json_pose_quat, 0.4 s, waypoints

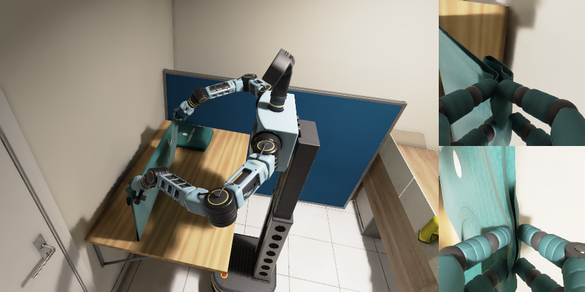R 583 -313 374, 64 7 -76, 77 -8 64, 2, tips 17 -6 130, 19 12 131, -19 9 132, -19 -8 132. L 593 294 374, 64 -17 -75, 77 12 62, 0, tips 18 -5 127, 19 -20 129, -19 -12 132, -19 4 132. Base. Camera 166 992 1259, 8 -78 -62, -98 -17 8
{"right": {"position": [0.583, -0.313, 0.374], "rotation": [0.210, 0.681, 0.646, 0.273], "gripper": 0.002, "thumb": [0.017, -0.006, 0.130], "index": [0.019, 0.012, 0.131], "middle": [-0.019, 0.009, 0.132], "ring": [-0.019, -0.008, 0.132]}, "left": {"position": [0.593, 0.294, 0.374], "rotation": [0.309, 0.642, 0.682, 0.166], "gripper": 0.000, "thumb": [0.018, -0.005, 0.127], "index": [0.019, -0.020, 0.129], "middle": [-0.019, -0.012, 0.132], "ring": [-0.019, 0.004, 0.132]}, "base": [0.000, 0.000, 0.000]}

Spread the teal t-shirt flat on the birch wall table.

{"right": {"position": [0.530, -0.312, 0.327], "rotation": [0.217, 0.679, 0.649, 0.267], "gripper": 0.000, "thumb": [0.018, 0.023, 0.110], "index": [0.019, -0.029, 0.098], "middle": [-0.019, -0.036, 0.095], "ring": [-0.019, 0.034, 0.096]}, "left": {"position": [0.539, 0.295, 0.327], "rotation": [0.313, 0.641, 0.683, 0.158], "thumb": [0.019, -0.026, 0.111], "index": [0.019, 0.017, 0.107], "middle": [-0.019, 0.032, 0.097], "ring": [-0.019, -0.037, 0.095]}}
